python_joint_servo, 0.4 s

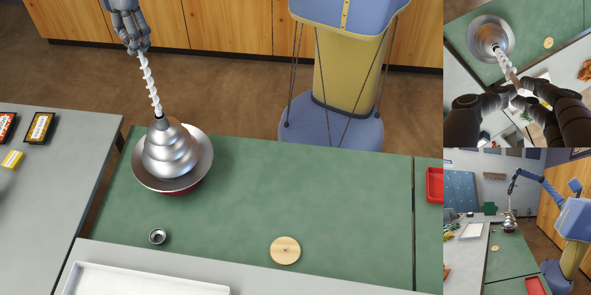R joints 140 36 -124 79 -72 42 57, 887 -293 645, 23 28 -93, 16 93 32, 0, tips 0 -10 175, 15 13 179, -15 0 174. Torso joints 653. Base. Camera 1595 496 1560, -46 -36 -81, -50 86 -10
arm.servo_j([2.439, 0.630, -2.164, 1.377, -1.262, 0.731, 0.986])
arm.gripper.move(0.000)
arm.move_thumb(0.000, -0.010, 0.175)
arm.move_index(0.015, 0.013, 0.179)
arm.move_middle(-0.015, 0.000, 0.174)
torso.move(0.653)
base.move(0.000, 0.000, 0.000)

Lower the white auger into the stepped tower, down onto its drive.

arm.servo_j([2.427, 0.641, -2.157, 1.390, -1.256, 0.724, 0.995])
arm.move_thumb(0.000, 0.012, 0.164)
arm.move_index(0.015, -0.015, 0.164)
arm.move_middle(-0.015, -0.011, 0.168)
